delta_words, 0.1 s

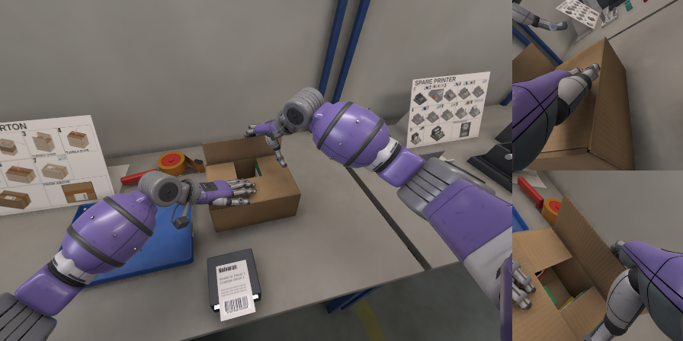R 26 413 481, 0 100 1, -64 -1 77, 96, tips 15 -37 106, 21 132 106, 4 130 108, -13 131 104. L -89 511 337, 11 99 8, -82 14 -56, 31, tips 55 -104 75, 27 -144 96, 4 -155 98, -17 -145 97. Base. Head -14 45. Camera 605, 0 71 70, 100 0 0

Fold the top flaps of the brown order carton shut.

R right 7 down 14 near 30 cw 1t500500501i500498501m500500500r500500500 L left 2 down 6 near 2 tipnear 1 tipleft 1 close 3i500502501m498505505r500501502 B500500500
